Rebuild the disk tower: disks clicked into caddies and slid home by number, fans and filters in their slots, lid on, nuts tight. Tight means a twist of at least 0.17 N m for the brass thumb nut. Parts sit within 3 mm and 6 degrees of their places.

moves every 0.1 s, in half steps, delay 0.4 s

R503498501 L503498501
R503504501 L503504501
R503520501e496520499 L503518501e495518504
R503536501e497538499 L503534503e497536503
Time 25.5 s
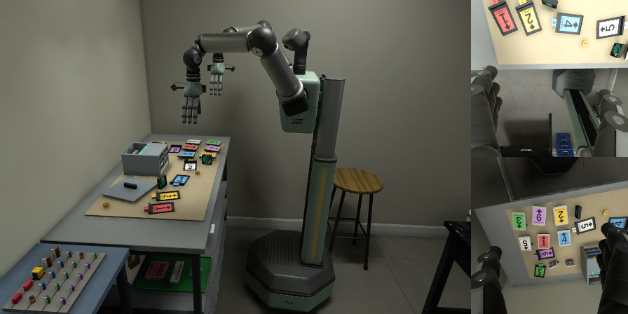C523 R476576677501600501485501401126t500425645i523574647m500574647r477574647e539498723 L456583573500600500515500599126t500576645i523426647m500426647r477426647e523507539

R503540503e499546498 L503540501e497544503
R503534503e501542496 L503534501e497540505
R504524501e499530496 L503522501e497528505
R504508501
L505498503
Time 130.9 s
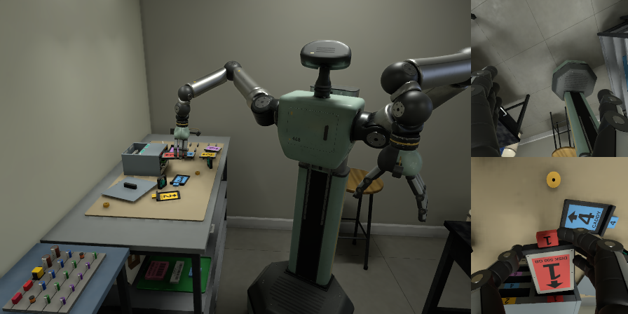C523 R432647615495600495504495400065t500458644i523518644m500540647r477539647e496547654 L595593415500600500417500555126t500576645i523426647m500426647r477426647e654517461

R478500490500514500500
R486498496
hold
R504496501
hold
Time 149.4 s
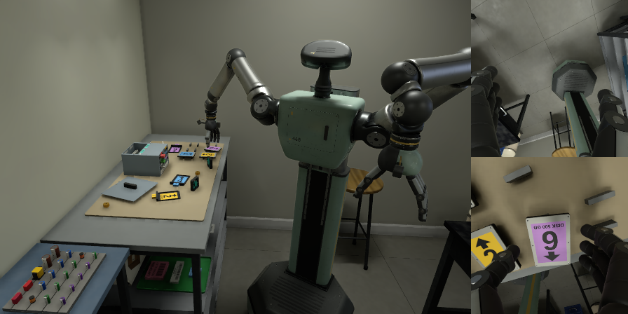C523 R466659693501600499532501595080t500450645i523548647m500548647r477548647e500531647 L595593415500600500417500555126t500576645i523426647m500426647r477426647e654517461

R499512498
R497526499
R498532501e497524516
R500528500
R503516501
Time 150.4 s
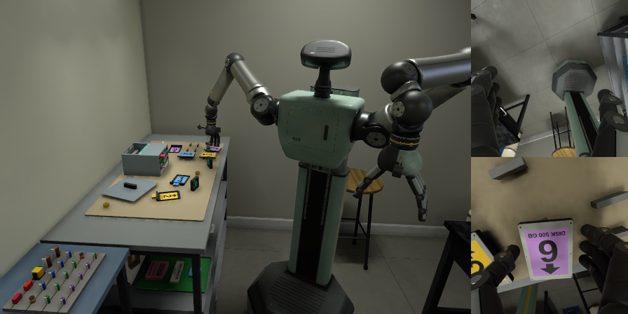C523 R465667693501600500532500595080t500450645i523548647m500548647r477548647e499537650 L595593415500600500417500555126t500576645i523426647m500426647r477426647e654517461

Rt500506500i500495500m500495500r500495500
Rt500509500i500491500m500491500r500492500
Rt500510500i500489500m500489500r500489500
Rt500508500i500488500m500488500r500488500
Rt500503500i500495500m500495500r500495500
Ri500499500m500499500r500500499
Rt500510498i500498499m500498499r500498499
Rt500517497i500494499m500494499r500494499
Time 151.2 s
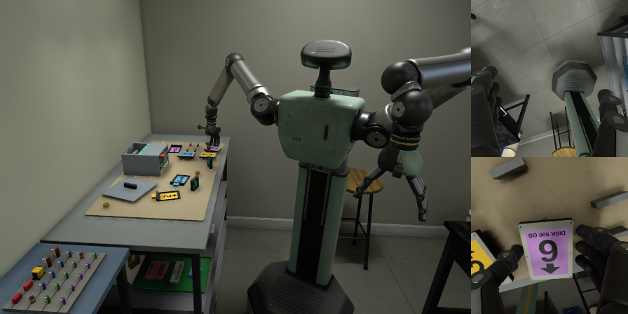C523 R465666693501600500532500595066t500457645i523541647m500541647r477542647e499536650 L595593415500600500417500555126t500576645i523426647m500426647r477426647e654517461

Rt500518497i500492499m500492499r500492499
R502494499t500518497i500490499m500490499r500490499
R498478492
R490460482
R470450457m500490499
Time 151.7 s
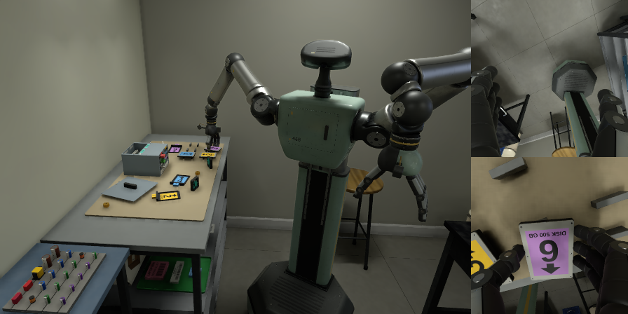C523 R465666693501600500532500595062t500459645i523539646m500539646r477539646e499537650 L595593415500600500417500555126t500576645i523426647m500426647r477426647e654517461

R451450431
R441466418
R441482418
R451494431e485494486
R466498452498500501500
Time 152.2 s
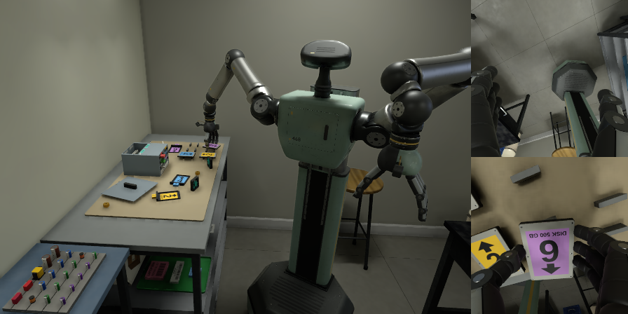C523 R462660688501600500532500595061t500460645i523538647m500538647r477538646e499531646 L595593415500600500417500555126t500576645i523426647m500426647r477426647e654517461

R484498476
R496498495
hold
hold
hold
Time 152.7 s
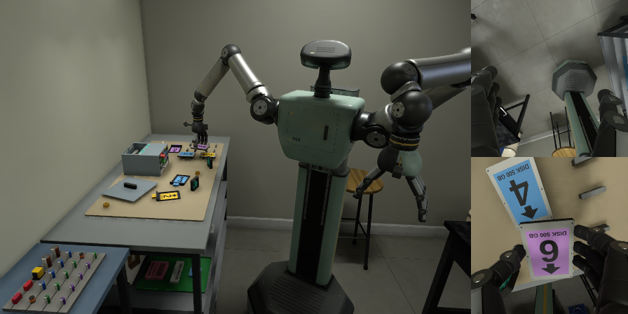C523 R448655669501600500532500595061t500460645i523538647m500538647r477538646e494526639 L594593414500600500417500555126t500576645i523426647m500426647r477426647e654517461

B496494500
B489483500
R501500504 B481471500
B474462500
B469455500
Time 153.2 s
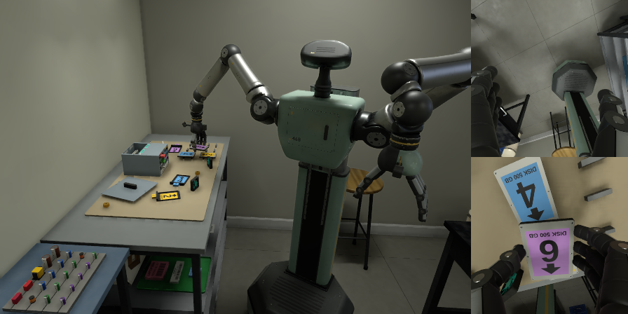C523 R447655668501600500532500595061t500460645i523538647m500538647r477538646e494526639 L595593415500600500417500555126t500576645i523426647m500426647r477426647e654517461

B467450500
B467450500
B469454501
B473460501
B478467500
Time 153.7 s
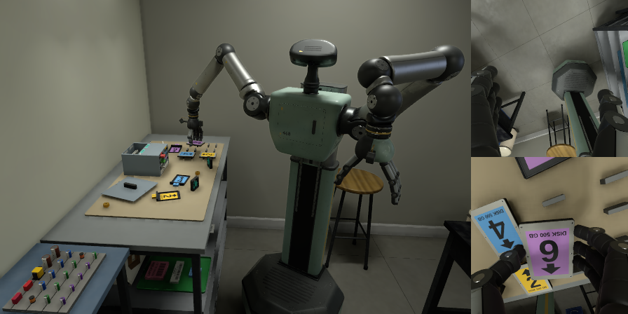C523 R438655689501600500532500595061t500460645i523538647m500538647r477538646e487526657 L586593436500600500417500555126t500576645i523426647m500426647r477426647e647517479

B484477500
B493489500
hold
hold
hold
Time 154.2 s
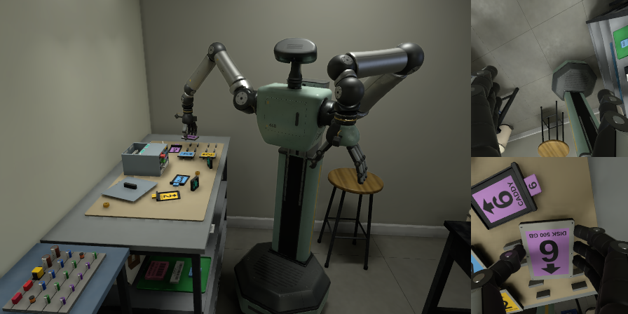C523 R427656714501600499531500595061t500460645i523538647m500538647r477538646e475526684 L575593461500600500416500555126t500576645i523426647m500426647r477426647e636517505

hold
hold
hold
hold
hold
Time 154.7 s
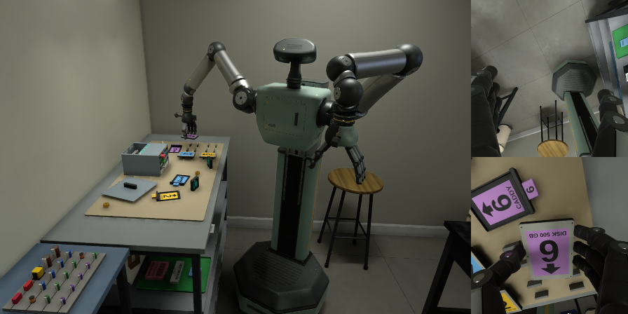C523 R427655714501600500531500595061t500460645i523538647m500538647r477538646e474526686 L575594461500600500416500555126t500576645i523426647m500426647r477426647e634517508

R487496479497530499500
R471496461496562495500
R459498448496580493500
R456498440495590491500
R453498437495594491500
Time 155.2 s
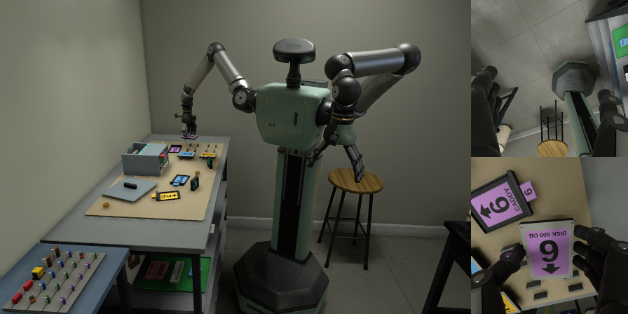C523 R427655715501600500534500594061t500460645i523538647m500538647r477538646e474526687 L575593462500600500416500555126t500576645i523426647m500426647r477426647e634517508

R453496437496594489500
R457496444498586488500e479538513
R467496454499572490500
R483498474500542494500
R498498492
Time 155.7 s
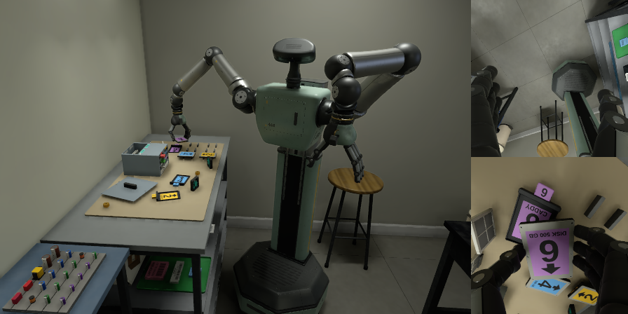C523 R414655699506600493591497541061t500460645i523538647m500538647r477538646e470532689 L575593462500600500416500555126t500576645i523426647m500426647r477426647e634517508

hold
hold
hold
hold
R501492531498500501500
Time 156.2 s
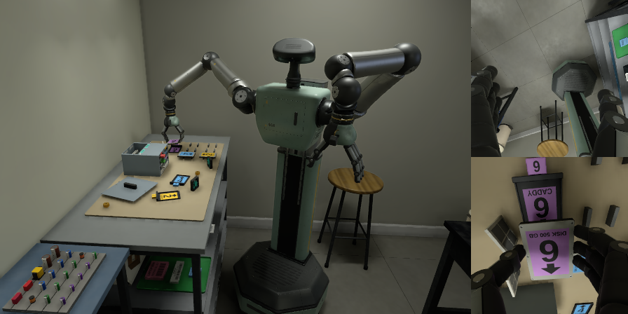C523 R408655690509599490600490499061t500460645i523538647m500538647r477538646e466539691 L575593462500600500416500555126t500576645i523426647m500426647r477426647e634517508

R501490556
R502506547498498501500
R503530524
R502548508500500500500
R502552499
R502544499
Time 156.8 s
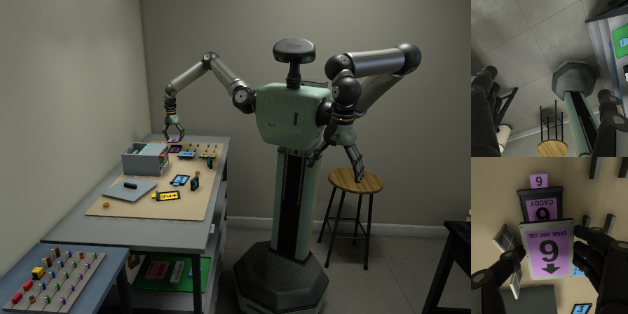C523 R408654697509599489600491499061t500460645i523538647m500538647r477538646e466539691 L575593462500600500416500555126t500576645i523426647m500426647r477426647e634517508

R501530504
R502516506
R502504506
R499500504
R495498504501500502500
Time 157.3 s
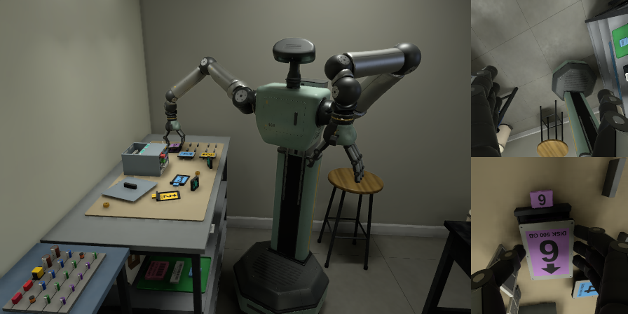C523 R408666700510599489600490500061t500460645i523538647m500538647r477538646e462546692 L575593462500600500416500555126t500576645i523426647m500426647r477426647e634517508

R499500504500500508500
R506502505500502515500 L503498501
R507500502500502513500
hold
hold
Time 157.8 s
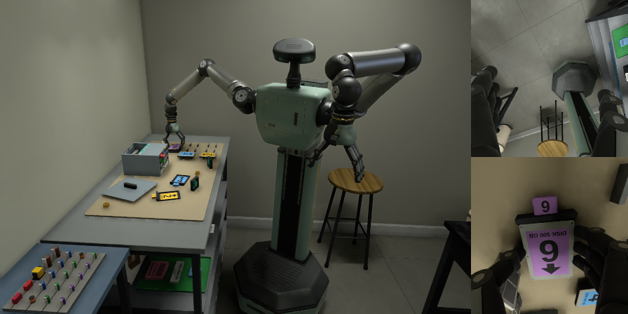C523 R407668701509599489600491500061t500460645i523538647m500538647r477538646e461548692 L575593462500600500416500555126t500576645i523426647m500426647r477426647e634517508

hold
R503498501t500513498i500492499m500492499r500493499
R503498503502500499500t500504500i500497500m500497500r500498500
Rt500499500i500501500m500501500r500501500
hold
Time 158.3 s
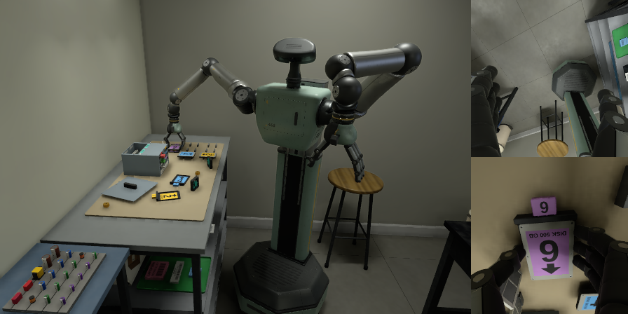C523 R407669701502599489600498499061t500460645i523538647m500538647r477538646e465547695 L575593462500600500416500555126t500576645i523426647m500426647r477426647e634517508

Ri500501500m500501500r500501500
R503496501503500501500t500499500i500501500m500501500r500501500
R504484499511500503500t500497500i500503500m500503500r500503500
R503474497518500503500t500495500i500505500m500505500r500505500
R504480499513500502500t500496500
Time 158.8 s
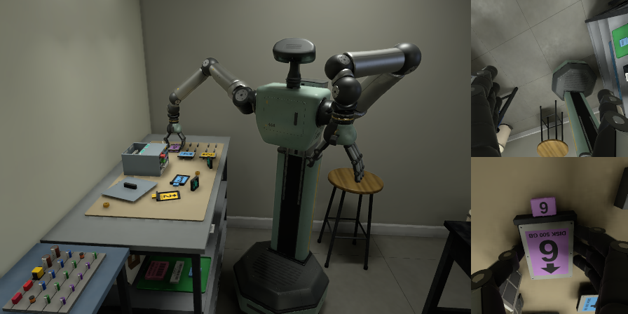C523 R407669702502599490600498499064t500458645i523539647m500539647r477539646e465547695 L575593462500600500416500555126t500576645i523426647m500426647r477426647e634517508

Rt500498500
hold
hold
hold
hold
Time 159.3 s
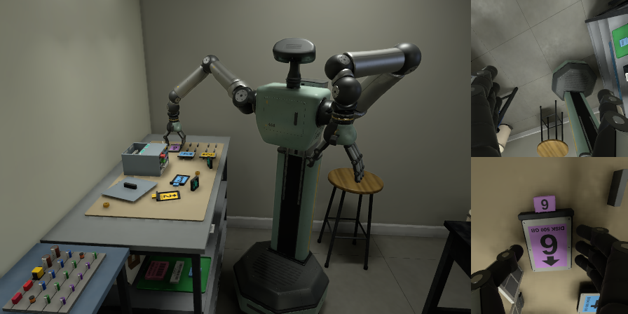C523 R407666701500600499600500499071t500454645i523543647m500543647r477543647e466543693 L575593462500600500416500555126t500576645i523426647m500426647r477426647e634517508

hold
R504498499
hold
hold
hold
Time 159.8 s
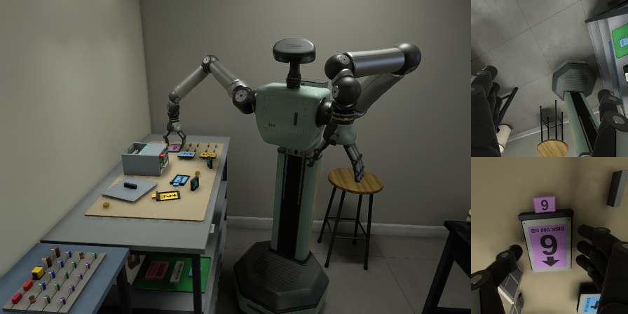C523 R408666702500600499600500499072t500454645i523544647m500544647r477544646e466543693 L575593462500600500416500555126t500576645i523426647m500426647r477426647e634517509

R504500501t500504500i500496500m500497500r500496500
Rt500507500i500493500m500493500r500493500
R504500499t500510500i500490500m500490500r500490500
Rt500512500i500489500m500488500r500488500
Rt500501500i500499500m500499500r500499500
R502500499t500507499i500496500m500497500r500497500
R500504494t500502500m500498500r500498500
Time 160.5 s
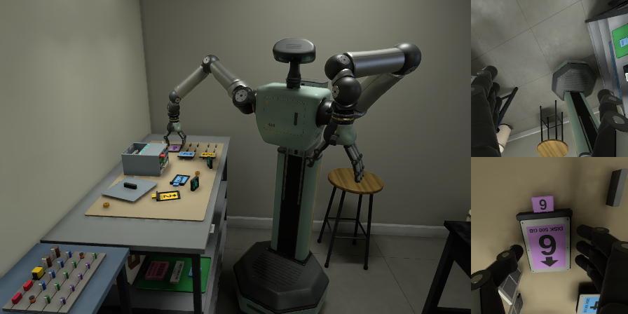C523 R408666701500600499600500499068t500456645i523542647m500542647r477542646e466543693 L575593462500600500416500555126t500576645i523426647m500426647r477426647e634517508

R498510488500498500500t500505500i500495500m500495500r500495500
R499514490t500501500i500499500m500499500r500499500
R501518496t500507499i500496499m500496499r500497499
R501526497500500500500t500513497i500493499m500493499r500494499
R501532497t500517496i500491499m500491499r500491499
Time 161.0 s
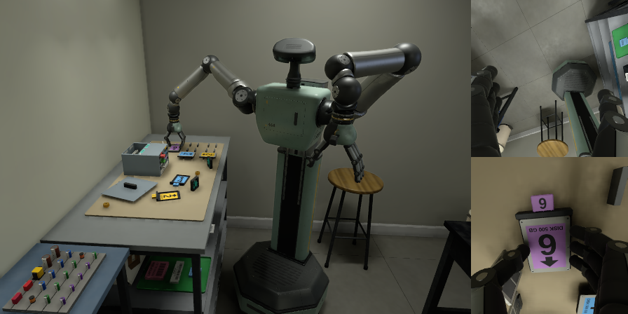C523 R408667701500600499600500499051t500465645i523534647m500534647r477534647e466543693 L575593462500600500416500555126t500576645i523426647m500426647r477426647e634517508

R499532498
Rm500492499
hold
hold
R501512497i500492499
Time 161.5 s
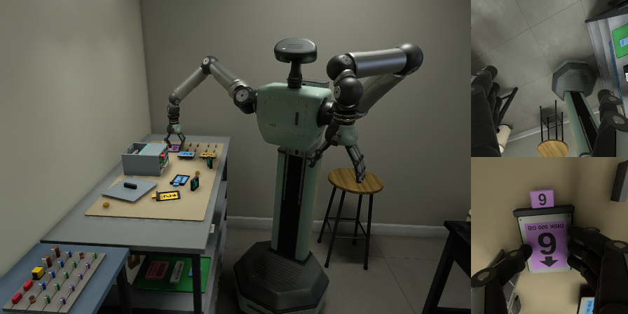C523 R408668700500600500600500499046t500468644i523532646m500532646r477531646e464545693 L576593462500600500416500555126t500576645i523426647m500426647r477426647e634517508

R501494502t500508498i500498500m500498500r500498500
R502478527500504500500t500492501i500511501m500511501r500511501
R504468553500508500500t500481501i500518501m500518501r500518501e515492508
R508472558500510500500t500478501i500519500m500519500r500519500
R507484548500508500500t500484500m500512500r500512500
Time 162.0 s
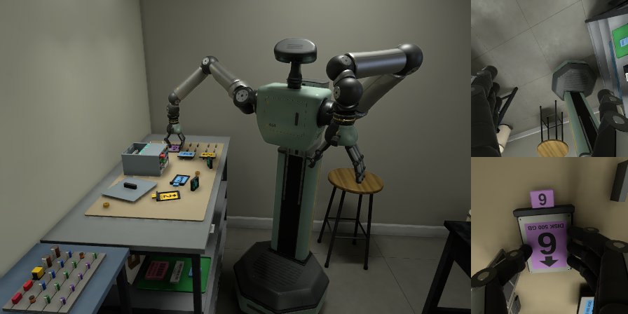C523 R408668700501600500600499499045t500468644i523531646m500531646r477531646e464545693 L575593462500600500416500555126t500576645i523426647m500426647r477426647e634517508

R503494529i500505499
hold
hold
hold
R503510510500502500500
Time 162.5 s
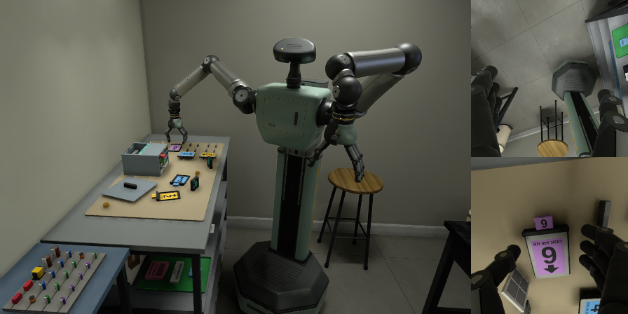C523 R408663712502600500600498493081t500450645i523550647m500549647r477549647e466543694 L575593462500600500416500555126t500576645i523426647m500426647r477426647e634517509

R503524518
R502532512500502500500
R499530504
R501518502
R503504501500500500500
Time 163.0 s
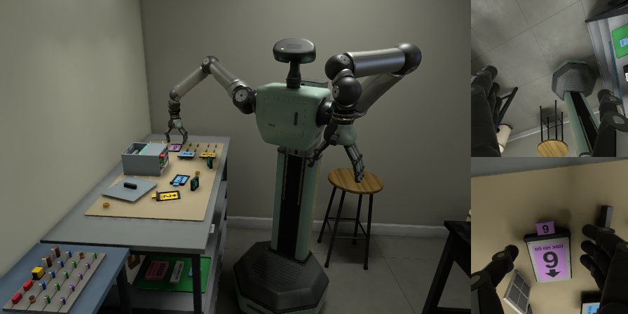C523 R408665713502600500600498492084t500448645i523550646m500550647r477550647e466544694 L575593462500600500416500555126t500576645i523426647m500426647r477426647e634517508

hold
hold
Rt500503500i500498500m500499500r500499500
Rt500507500i500494500m500496500r500496500
Rt500510500i500491500m500492500r500492500
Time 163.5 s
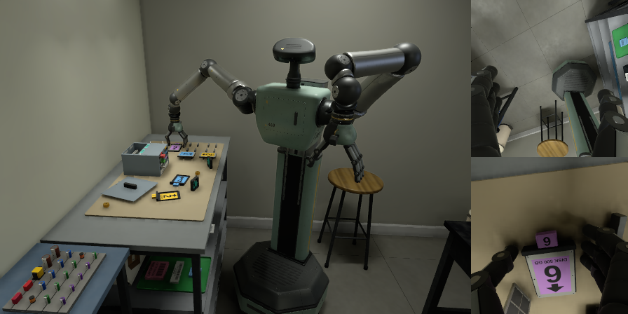C523 R407670714502600499600498492084t500448645i523550646m500550647r477550647e463548694 L575593462500600500416500555126t500576645i523426647m500426647r477426647e634517508

Rt500512500i500489500m500489500r500489500
Ri500488500m500489500r500489500
Rt500502500i500488500m500489499r500488499
Rt500495500i500488500m500501500r500501500
Ri500488500
Ri500489500
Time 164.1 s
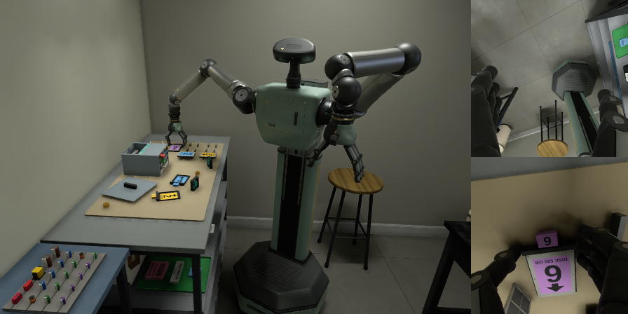C523 R407670714502600500600498492072t500454645i523542646m500544647r477544647e463548694 L575593462500600500416500555126t500576645i523426647m500426647r477426647e634517508

Rt500515499i500497499m500492499r500492499
Rt500529496i500493498m500484498r500484498
Rt500540490i500489495m500478496r500478496
R504494501t500536490i500490496
R509472501t500537490i500490497m500474495r500475496
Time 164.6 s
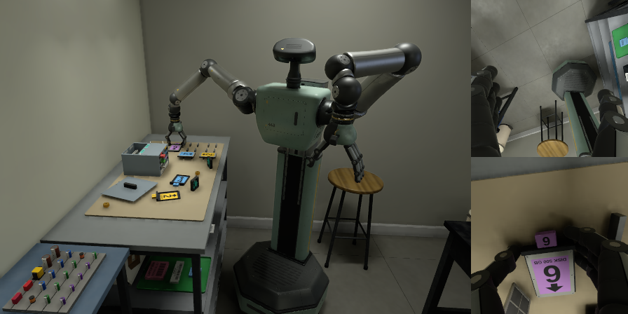C523 R408670714502600499600498492072t500452645i523526646m500542647r477543647e463548694 L575593462500600500416500555126t500576645i523426647m500426647r477426647e634517508

R515444502m500472495
R530412508t500535490
R538388509i500492498
R529374506
R513374500e538438475
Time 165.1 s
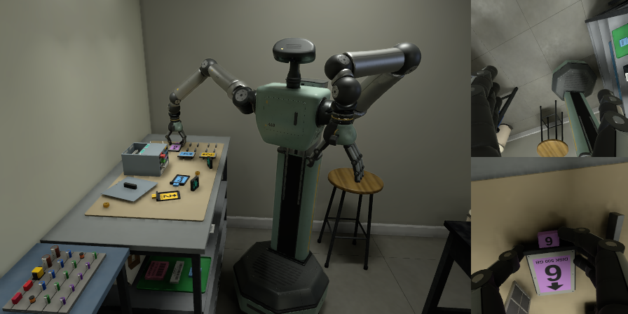C523 R408668714503600499600497492065t500459644i523519644m500542647r477540646e464547694 L575593462500600500416500555126t500576645i523426647m500426647r477426647e634517508

R503372501
R499372503
R494372500498504501500
R484378497498512501500
R453400490498530501500
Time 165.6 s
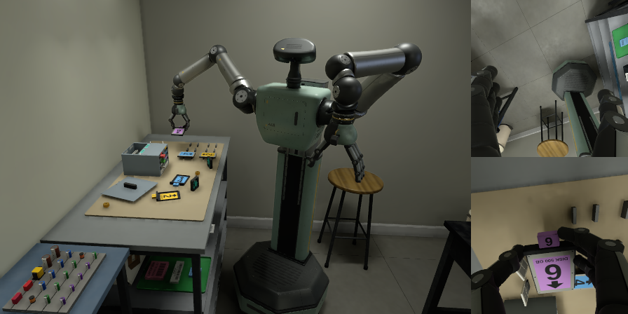C523 R414639715502600500600498492065t500459644i523519644m500542647r477540647e477528690 L575593462500600500416500555126t500576645i523426647m500426647r477426647e634517508

R422430478499550503500
R420466445497568503500
R439490412497576503500
R476498390497570503500
R508496378497562503500
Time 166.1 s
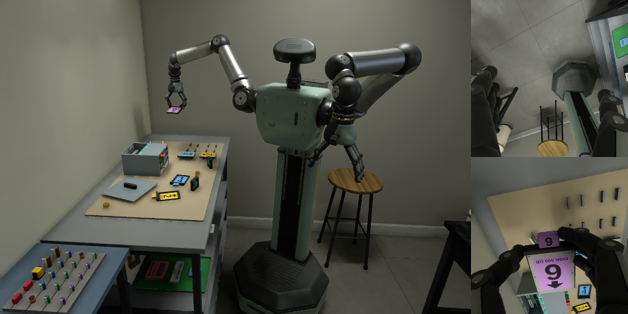C523 R408607715502600499598498480065t500459644i523519644m500542647r477540647e478517679 L575593462500600500416500555126t500576645i523426647m500426647r477426647e634517508

R532494379497554503500
R543496382496550501500
R556498390496544501500
R568500395494540502500
R583500403494536502500
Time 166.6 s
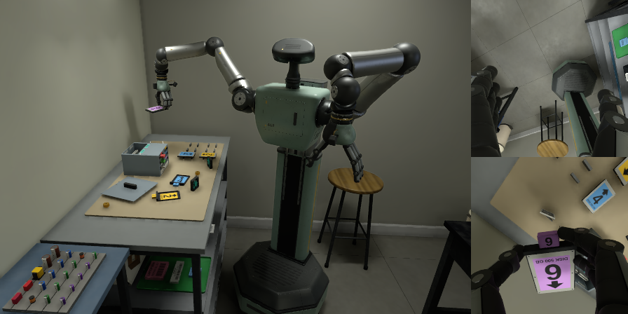C523 R396603690499600498567499426065t500459644i523519644m500542647r477540647e474519679 L574593462500600500416500555126t500576645i523426647m500426647r477426647e634517509

R594498410496532499500
R597500413496530499500
R593510417496530499500
R584538426496526499500e508526525
R570568436496522499500
